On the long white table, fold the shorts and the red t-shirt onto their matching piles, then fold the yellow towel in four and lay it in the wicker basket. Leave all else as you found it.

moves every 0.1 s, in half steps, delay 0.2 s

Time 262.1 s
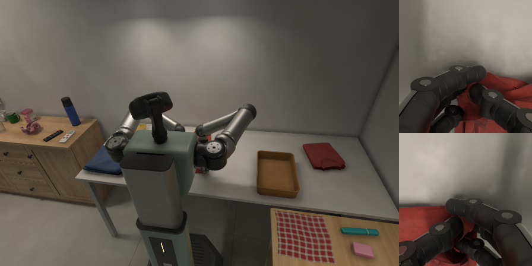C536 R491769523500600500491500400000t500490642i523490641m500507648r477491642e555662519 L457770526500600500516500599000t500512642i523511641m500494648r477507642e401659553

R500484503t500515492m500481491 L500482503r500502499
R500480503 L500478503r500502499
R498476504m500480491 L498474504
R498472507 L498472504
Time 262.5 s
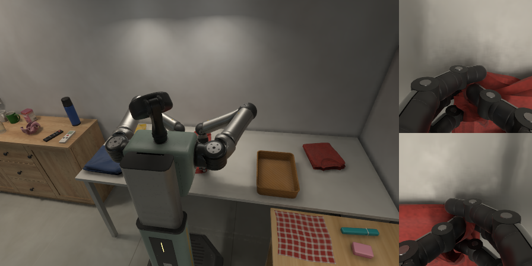C536 R491766524500600500491500400000t500492641i523489641m500508649r477489641e555659518 L457766527500600500516500599000t500510641i523511641m500493649r477508642e400656553

R500472506 L500470506
R501474504t500512494 L500472506e493476495
R500484503 L500484503t500487494
hold
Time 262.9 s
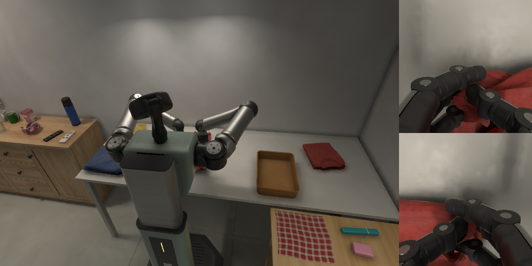C536 R492760526500600500491500400000t500494641i523489641m500508649r477489641e556656517 L457760528500600500515500599000t500509641i523511641m500493649r477508642e398651552

hold
Lt500487493r500502499
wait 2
R499486508499500501500 L499486508497500500500
R501472523496500501500 L500472524496498501500
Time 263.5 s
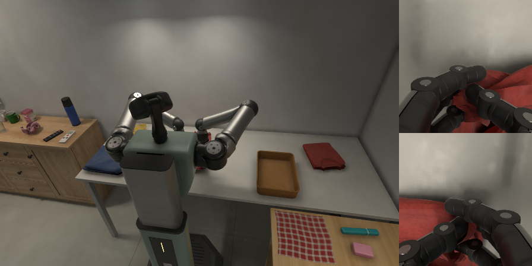C536 R492760526500600500491500400000t500494641i523489641m500509649r477489641e556655516 L458760528500600500515500599000t500509641i523511641m500492649r477509641e398651552

R503458537493500501500 L500458540496496501500
R504450547493500501500 L501450550493496501500
R505446554493500501500 L502444554491496502500
R504446555491500502500e486468499 L502444557491498502500
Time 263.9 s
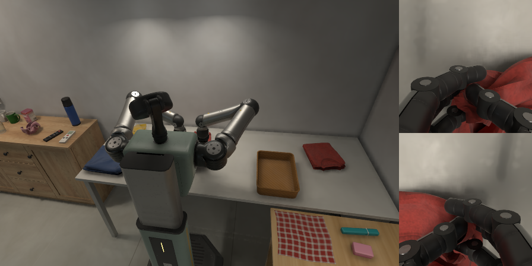C536 R492753532499600496491496400000t500494641i523489641m500509650r477489641e557651515 L458753535499600497514503599000t500509641i523511641m500492649r477509641e393646551

R504446555493500501500e477460501 L503446558493500501500
R504450555494500500500e467452502 L504448555494500500500
R504452555494500500500e466458504 L504450553496500501500
R504454550496500501500e470472505 L504456550496500501500
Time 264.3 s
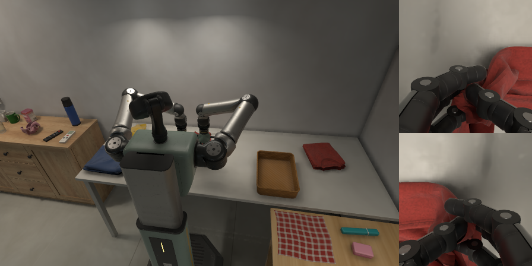C536 R493742544498600490492490401000t500494641i523489641m500509650r477489641e552642514 L459742548498600491512510599000t500509641i523511641m500492649r477509641e391641549

R505466539496500501500 L503466540496500501500
R502476530 L503476527
R500486516 L501486513
R499494501500500500500 L500494503500500500500
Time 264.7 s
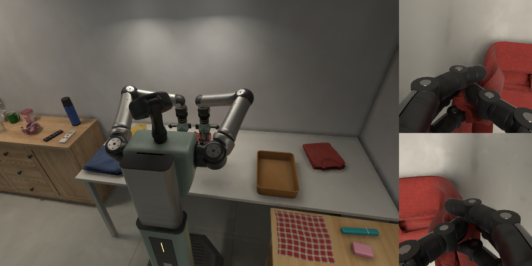C536 R494733555497599487492486401000t500494641i523489641m500509650r477489641e547637515 L460733558497599487512513598000t500509641i523511641m500492649r477509641e393637547

hold
hold
hold
hold
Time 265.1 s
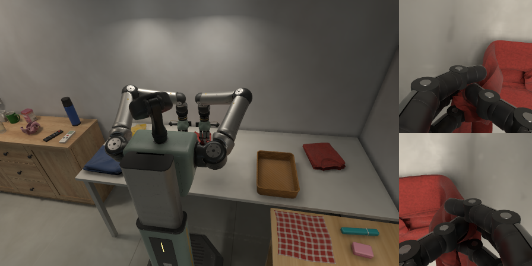C536 R494732556497599486492486401000t500494641i523489641m500509650r477489641e547637515 L460732559497599487512514598000t500509641i523511641m500492649r477509641e393637547

B501500500
R499498499 B508501500
B520502500
B532502500
B539503500
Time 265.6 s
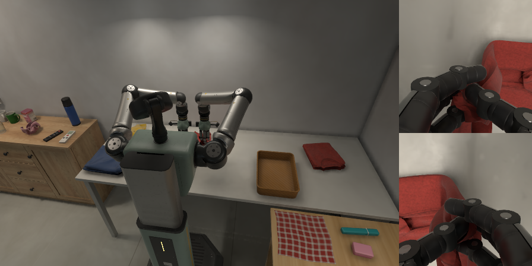C536 R495731558497599487492487401000t500494641i523489641m500509650r477489641e547637519 L460732562497599487512513598000t500509641i523511641m500492649r477509641e394637551

B540503499
B535503499
B524502500
B512501500
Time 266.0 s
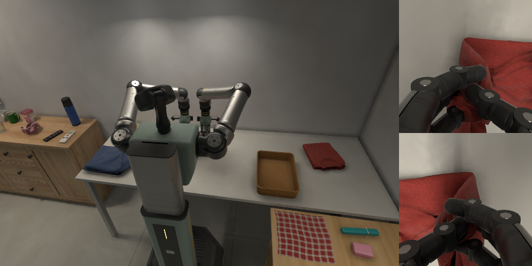C536 R497733577497599486492486401000t500494641i523489641m500509650r477489641e549637536 L462733581497599486512514598000t500509641i523511641m500492649r477509641e396637567

hold
hold
hold
hold
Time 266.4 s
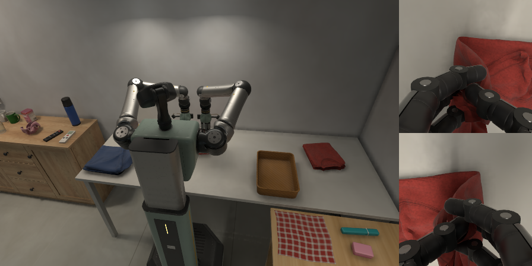C536 R497732578497599487492487401000t500494641i523489641m500509650r477489641e549637538 L462732582497599487512513598000t500509641i523511641m500492649r477509641e396637570

hold
hold
hold
hold
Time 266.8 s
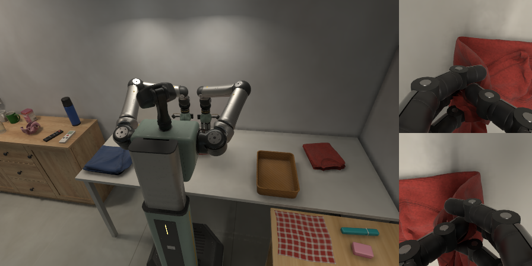C536 R497732579497599486492486401000t500494641i523489641m500509650r477489641e549637539 L463733583497599487512514598000t500509641i523511641m500492649r477509641e396637570

hold
hold
hold
hold
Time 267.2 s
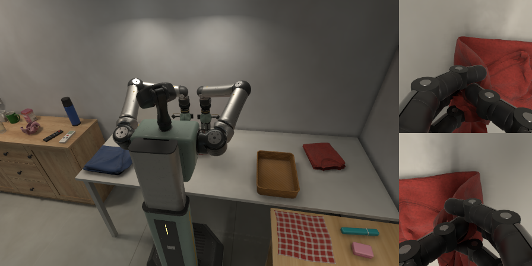C536 R497732579497599486492486401000t500494641i523489641m500509650r477489641e549637539 L463732582497599487512513598000t500509641i523511641m500492649r477509641e396637570

hold
hold
R502502511 L499502511
R505508527 L498508528499500501500
R507518544497502500500 L499518547496500501500
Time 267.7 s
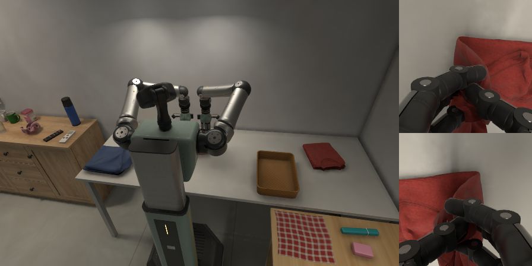C536 R497732580497599487492486401000t500494641i523489641m500509650r477489641e549637539 L463732583497599487512513598000t500509641i523511641m500492649r477509641e396637570

R509524556494502500500 L499524557
R509528559 L499528559497500500500
R508530554500502500500 L501530558t500487494
R505534551 L502534554
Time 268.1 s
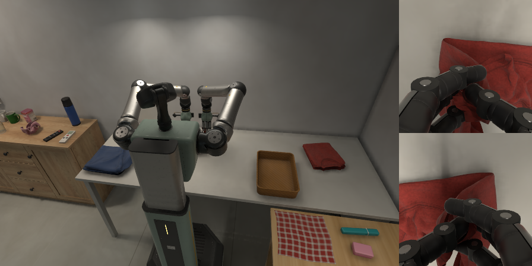C536 R499738592497599483491483402000t500494641i523489641m500509650r477489641e541641545 L463738595497599484512517598000t500509641i523511641m500492649r477509641e402641572

R505538551 L505536551
R504540550 L504540550
R503542548504500499500 L503544548503500500500
R503546546 L503546546506500500500t500487493e543540500
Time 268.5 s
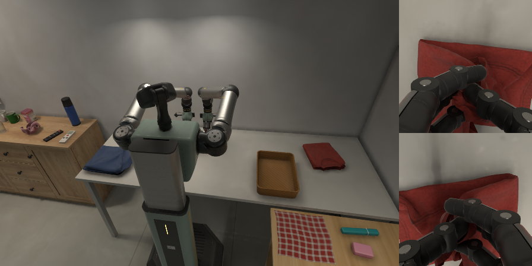C536 R501746604496599483490483402000t500494641i523489641m500509650r477489641e532649550 L464746607497599483512517598000t500508641i523511641m500492650r477509641e411648573

R504546544506500498500 L504546544507500499500e537530497
R503544540507500499500 L503544540507500499500e536528495
R502540536507500499500 L501540534507500499500e530534498
R503532527507500499500 L503532527506500498500e523532499
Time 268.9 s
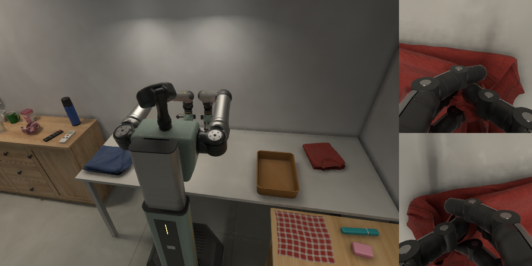C536 R501757614497599486490486401000t500494641i523489641m500509650r477489641e524658555 L465757617497599487512514598000t500508641i523511641m500492650r477509641e419655572

R500522518e481536509 L500524518
R501512507504500499500 L499512508504500499500
hold
hold
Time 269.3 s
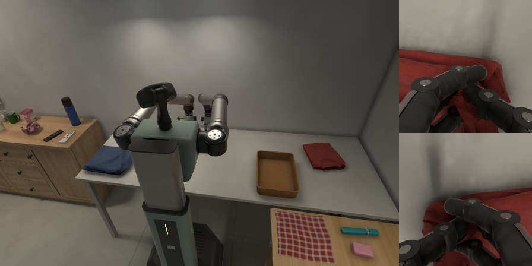C536 R502762619497599490490489401000t500494641i523489641m500509650r477489641e520664556 L465762622498599489512511599000t500508641i523511641m500492650r477509641e422660572

hold
hold
hold
R500500494
hold
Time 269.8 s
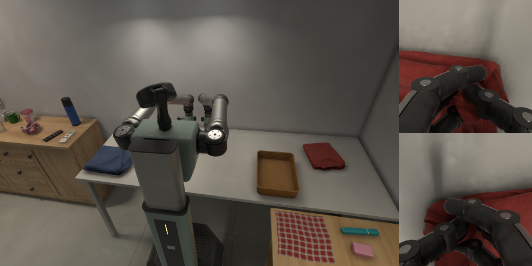C536 R502762619498599490490490401000t500494641i523489641m500509650r477489641e521664556 L465762622498599490512510599000t500508641i523511641m500492650r477509641e422659572

R500498494
hold
hold
hold
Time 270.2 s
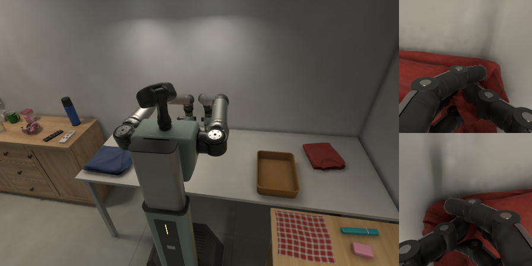C536 R502762619498600490490490401000t500494641i523489641m500509650r477489641e521663556 L465762622498599490512510599000t500508641i523511641m500492650r477509641e422659572

Rt500508496i500504502m500483492r500503501 Lt500490495i500496501m500517492r500497501
Rt500496501i500516505m500497496r500515504 Lt500502500i500485504m500502496r500484504
Rt500484504i500528506m500512498r500527505 Lt500514503i500472506m500491497r500475505
Rt500480504i500529504m500515498r500530504 Lt500517504i500470505m500490497r500472504
Rt500482503m500515498 Lt500517503i500479502m500484499r500481502
Rt500490501i500511500m500508499 Lt500509501i500489500m500489500r500488501
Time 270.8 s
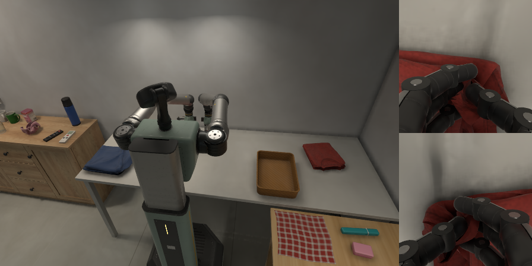C536 R502762619498600490490490401008t500487643i523508646m500513647r477507645e521663556 L465762622498599490512510599009t500514643i523492646m500488647r477492645e422659572

Rt500496501i500505500m500503500r500505500 Lm500494500
Lt500501500
Lr500499500
hold
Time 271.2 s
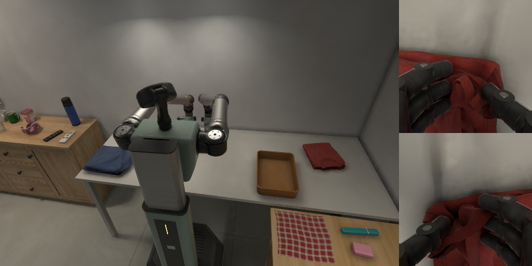C536 R502762619498600490490490401032t500474645i523524647m500524647r477523646e521663556 L465762622498599490512510599033t500526645i523476646m500476646r477476647e422659572

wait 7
R501500504501500499500 L498500504503498500500
R502502511506500498500 L501502513507498499500
R502502520511500498500 L500502521510500496500e501520501
R503500527514500498500 L501500528513500497500e497524505
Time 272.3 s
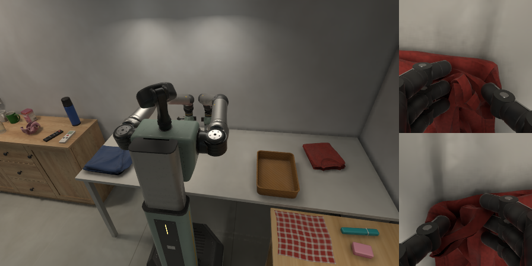C536 R502763620499600492490492401032t500474645i523524647m500524647r477524646e520664556 L466763624498600492511508599033t500526645i523476646m500476646r477476647e422660572

R502500530516500497500e497520503 L501500531516500497500e497522503
R501498528517500495500 L500498530517500498500e496518504
R501488526516500497500 L498486525516500497500e490510504
R502474520514500498500 L500474518513500497500e487498503
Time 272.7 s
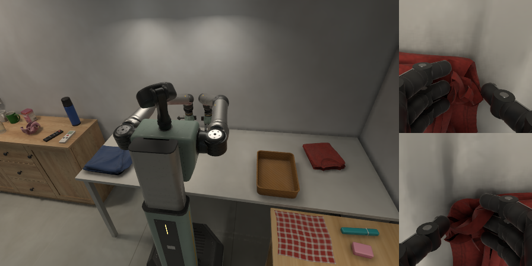C536 R503763627501600503490503401032t500474645i523524647m500524647r477524646e522666556 L466763631500600503512497599033t500526645i523476646m500476646r477476647e419663573

R500468503 L498468504
R499464490500500500500 L498464491
R500466482497500500500 L498466480499500501500
R499470474496500501500 L497472473496500501500
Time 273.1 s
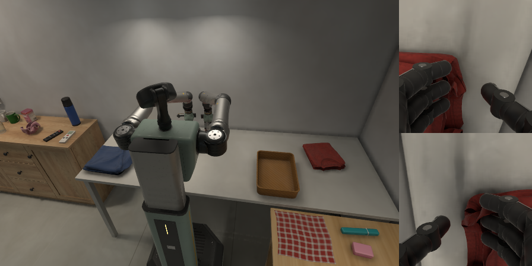C536 R503757629502600509490509401032t500474645i523524647m500524647r477524646e525661555 L466757633502600509512491599033t500526645i523476646m500476646r477476647e416659574

R498482470491500502500 L496480471493500501500
R496488471489500502500 L496490471490500501500
R497494476490500501500 L497494476489500502500
R498498480493500501500 L498496480491500502500
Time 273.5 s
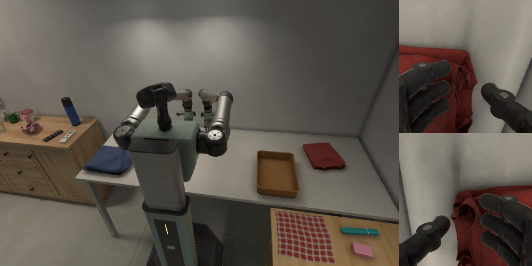C536 R503753624500600503490504401032t500474645i523524647m500524647r477524646e527658554 L466753628501600504512496599033t500526645i523476646m500476646r477476647e414656574

R501500486 L499498487
R501498492
hold
hold
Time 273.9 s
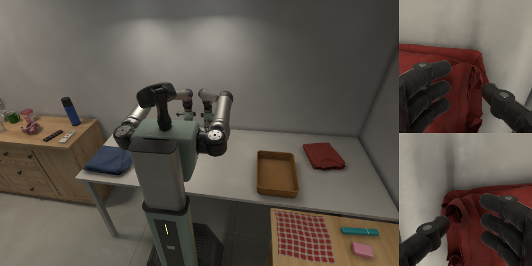C536 R503753622500600500490500401032t500474645i523524647m500524647r477524646e527658554 L466752626500600500512500599033t500526645i523476646m500476646r477476647e415656574

R500504503499500501500t500499500i500502500m500501500r500502500 L500504500499500499500t500502500i500498500m500498500r500498500
R502510509497500503500t500495500i500505500m500505500r500505500 L500510503496502498500t500505500i500494500m500495500r500494500
R503516513496500504500t500494500i500506500m500506500r500506500 L501516507496502498500t500505500m500495500
R503520516496500504500 L502522509495502497500t500504500m500496500
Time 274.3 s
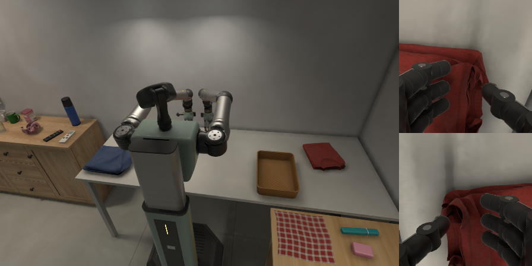C536 R503754623499600499490499401035t500473645i523526647m500526647r477526646e525659555 L466754626501600498513501599036t500528645i523474646m500474647r477474647e416657574

R502524511496500504500 L501526504492502497500
R501526504496500504500 L499526501492500497500
R500528500494500505500 L499526499495500497500
R500528497494500505500 L499528499495500497500
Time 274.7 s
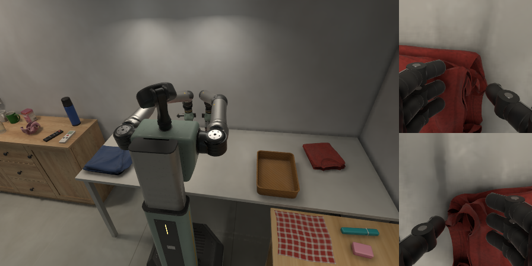C536 R503759626496600495490494401044t500468645i523530647m500530647r477530646e518666556 L466759628503600493513507599044t500531645i523470647m500470647r477470647e421664573

R499528496 L497530497495500497500
R500528494499500501500 L497530497496500498500
R500524494499500501500 L499526496
R499522493 L499524493
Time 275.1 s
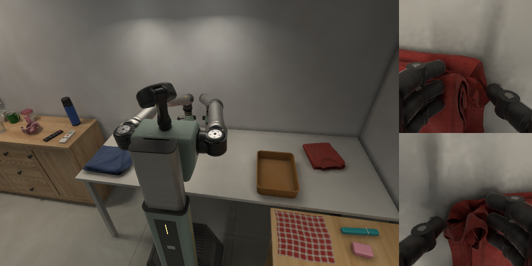C536 R504766626493599491490491401044t500468645i523530647m500530647r477530646e512673557 L466766628505599489514511598044t500531645i523470647m500470647r477470647e424670572

R499516493 L496520496500500500500
R499512493 L496514496
L497508497
R499506496r500501501
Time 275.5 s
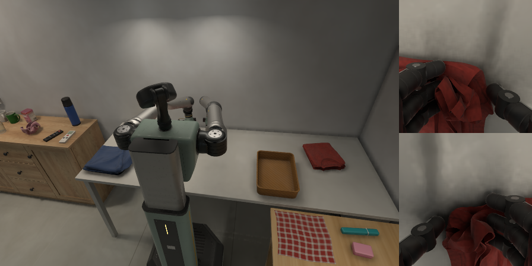C536 R504769626492599491490490401044t500468645i523530647m500530646r477529646e511676557 L467770628505599488514511598044t500531645i523470646m500470646r477471647e426674572

hold
R499506496
Rt500502500i500498500m500499500r500499501 Lt500498500i500501500m500502500r500502500
Rt500506500i500495500m500495500r500496501 Lt500495500i500505500m500505500r500505500
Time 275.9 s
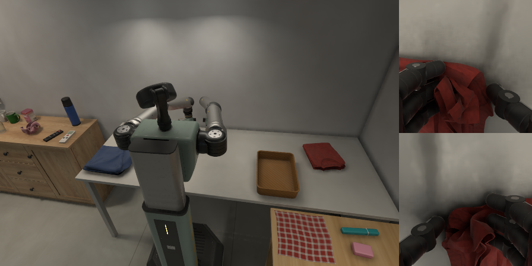C536 R503769626492599491490490401044t500468645i523530647m500530646r477529646e510677557 L467770628505599488514511598044t500531645i523470646m500470646r477470647e426674571

R499504496
Rt500506500i500495500r500495500 Lt500495500i500505500m500505500r500505500
Rt500506500i500495500m500496500r500495500 L497502497t500495500i500505500m500505500r500505500
Rt500506500i500495500m500496500r500495500 Lt500495500i500505500r500505500
Rt500506500i500495500m500496500r500495500 Lt500495500i500505500m500505500r500505500
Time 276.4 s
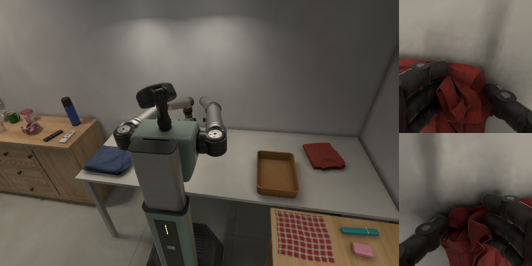C536 R503769626492599491490490401035t500474645i523524647m500527646r477527647e510677557 L466770628505599488514512598036t500526645i523476646m500473646r477473647e426674571

Rt500506500i500495500m500496500r500495500 Lt500495500i500505500m500505500r500505500
Rt500506500i500495500m500495500r500495500 Lt500495500i500505500m500505500r500505500
Rt500506500i500495500r500495500 Lt500495500i500505500m500505500r500505500
Rt500506500i500495500m500495500r500495500 Lt500495500i500505500m500505500r500505500
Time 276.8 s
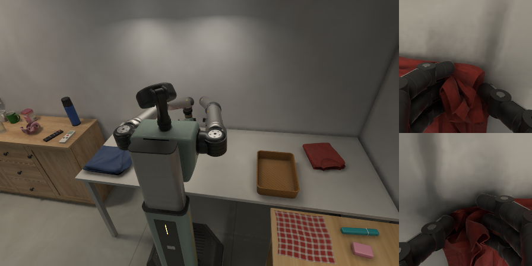C536 R503769626492599490490490401026t500481645i523519647m500525646r477524647e510677557 L466770628505599488514511598027t500521645i523481647m500476647r477477647e426674571

Rt500506500i500495500m500495500r500495500 Lt500495500i500505500m500505500r500506500
Rt500506500i500495500r500495500 Lt500495500i500505500m500506500
Rt500506500i500495500m500495500r500494500 Lt500495500i500505500m500506500r500506500
Rt500507499i500495500m500494500r500499500 Lt500495500i500505500m500506500r500506500
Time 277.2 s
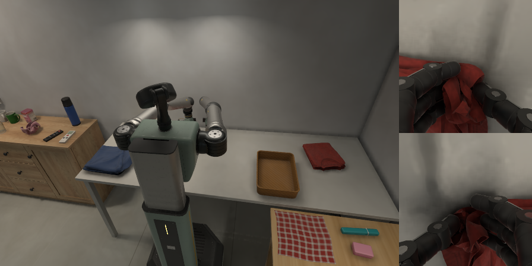C536 R503769626492599491490490401018t500486646i523513647m500523647r477522647e510677557 L466770628505599488514511598019t500516645i523487647m500480647r477481647e426674571

Rt500507499i500495500 Lt500495500i500505500m500507500r500506500
Rt500507499i500495500m500497499 Lt500494500i500505500m500507499r500507499
Rt500507499i500495500m500498499 Lt500494500i500506500m500508499r500508499
Ri500494499 Lt500493499i500506500m500502499
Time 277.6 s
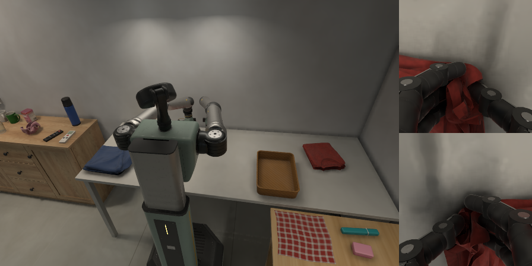C536 R503769626492599491490490401012t500492646i523507647m500521647r477522647e510677557 L466770628505599488514511598011t500512646i523493647m500483648r477484648e426674571

Rt500505498i500498499m500496499r500497499 Lt500497499i500505500r500507500
Rt500513493i500494497m500490498r500491498 Lt500496498i500502499m500504498r500503499
Rt500520488i500491495m500486496r500487496 Lt500488494i500505497m500510497r500507497
Rt500520487i500491495m500485495r500486496 Lt500479490i500509495m500514496r500511495
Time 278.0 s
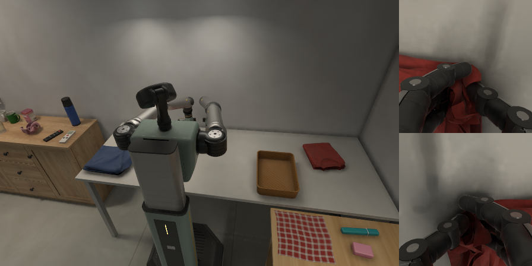C536 R503769626492599491490490401008t500496645i523502646m500522647r477522647e510677557 L466770628505599488514511598009t500510646i523498647m500483647r477487648e426674571

Rt500517489 Lt500475486i500511494m500516494r500514494
Ri500498499 Li500508496
hold
hold
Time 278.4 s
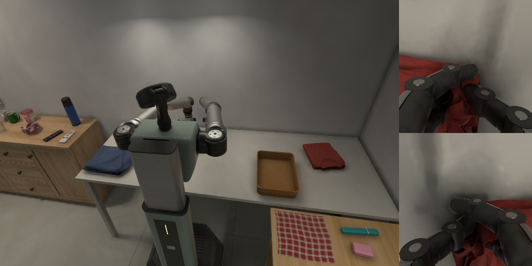C536 R503769626492599491490490401002t500501642i523493641m500521646r477519646e510677557 L466770628505599488514511598005t500506644i523507642m500484647r477490646e426674571

R502502496 L498500494
R502498493503500497500 L499496493503500500500
R501494492 L499492493506500500500
R499488490504502499500 L498486491
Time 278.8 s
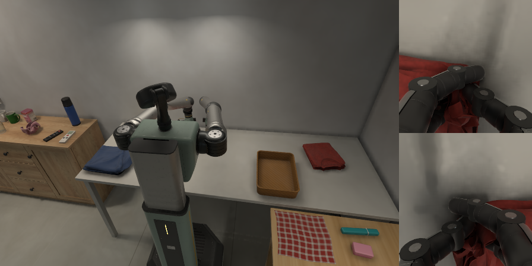C536 R503769626492599491491490401002t500501642i523493641m500521646r477518646e511675557 L466769628505599488514511598004t500505644i523509641m500483647r477491646e425673572

R501484489506502498500 L496482490504498499500
R501480489506500498500 L496478490504498499500t500480488
R499476487507500499500 L498474489507500499500
R498470486507500499500 L498468486507500499500
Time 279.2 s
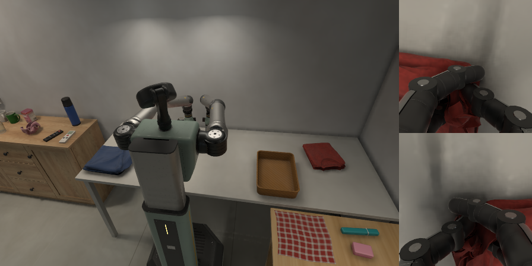C536 R503766625494600494490493401002t500501642i523493641m500521646r477517645e519670557 L466767627506599491514508599004t500505644i523509641m500483647r477492646e419668574

R500466484507500499500 L498462486509500498500
R498466486507500499500 L498464486509500498500
R498478489 L496476490
R499490493503500500500
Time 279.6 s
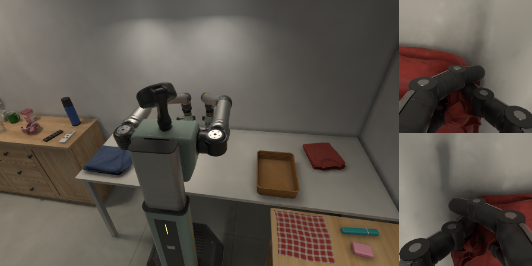C536 R503760623495600499490499401002t500501642i523493641m500521646r477516645e530663554 L466760625506600497514502599004t500505644i523509641m500483647r477492646e410661576

L500500497
hold
hold
hold
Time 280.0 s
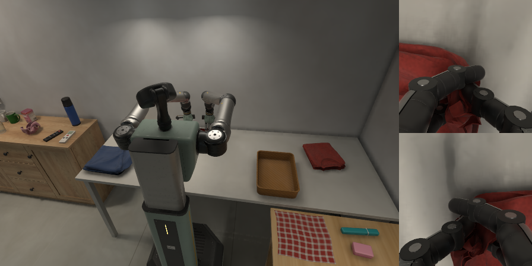C536 R503758622495600501490501400002t500501642i523493641m500521646r477516645e531662554 L466758624507600498514501599004t500505644i523509641m500483647r477492646e409660576

hold
L499498496
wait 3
R499486490503500500500 L498484491504500499500
R498472483504500499500 L498470483507498499500
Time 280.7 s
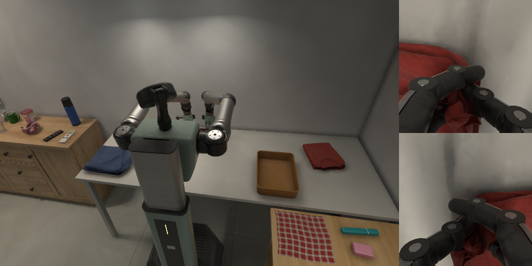C536 R503758622495600501490501400002t500501642i523493641m500521646r477516645e531662554 L466758624507600498514501599004t500505644i523509641m500483647r477492646e409660576

R499454472509500498500 L496454474510498499500
R498444464513498499500 L498444467513498499500
R498440462513498499500 L495440464513498499500
R495442461511498501500 L497442463513498499500
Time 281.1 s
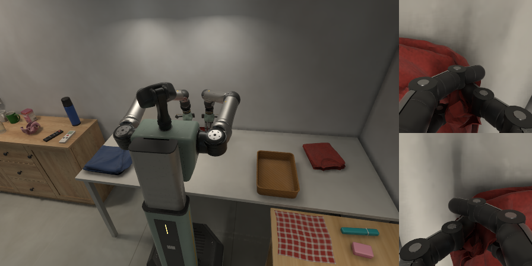C536 R503750617495600508491507401002t500501642i523493641m500521646r477516645e541656549 L466749620507600506513493599004t500505644i523509641m500483647r477492646e401653575

R494444463513498499500 L494444463513496499500
R495444461513500499500 L492444461513498499500r500509496
R494442460513500499500 L494442460513498499500
R494442463513498499500 L495442461513498499500e481460485
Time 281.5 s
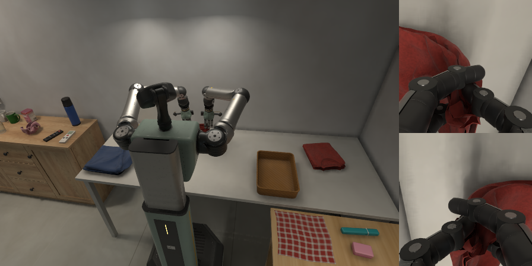C536 R502737609496598518492517402002t500501642i523493641m500521646r477516645e552649542 L465737612508598516511483598004t500505644i523509641m500483647r477493646e393644573

R495442470513498499500 L495440461514496498500
R496440477514496498500e512454471 L495440464514496498500
R495438483513494497500e506450471 L493440468513494497500e486458478
R495436486513492497500e507462472 L495436473514490495500e489444470
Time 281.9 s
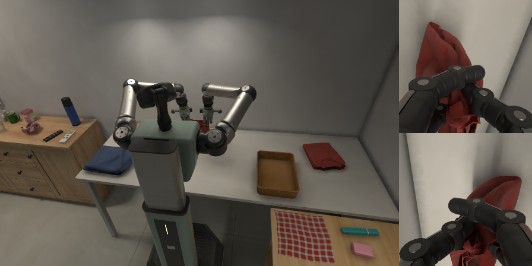C536 R501725603496596528494528404002t500501642i523493641m500521646r477516645e557641535 L464724604509596527508472596004t500504644i523509641m500483647r477493645e388635570

R495436488514492495500 L497434476516490494500e493446468
R496436493516490497500 L498436480516490494500e493460474
R499438501514486495500 L499438487515486492500e496462474
R501442510514484495500 L502442496515484492500e505454466
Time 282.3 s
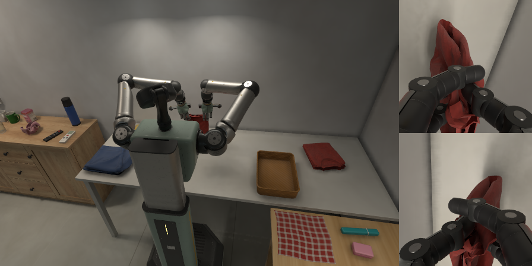C536 R500710601497592538501538408002t500501642i523493641m500521646r477516645e559633529 L463710600510592539499461592004t500504644i523509641m500483647r477493645e385624563

R497444518514484495500 L501444499513484491500e506458468
R500450521512486495500 L503450497512486492500e506472476
R501458523512488495500 L504458499510488494500e507476481
R500472518507490496500 L503472500509490495500e508480482
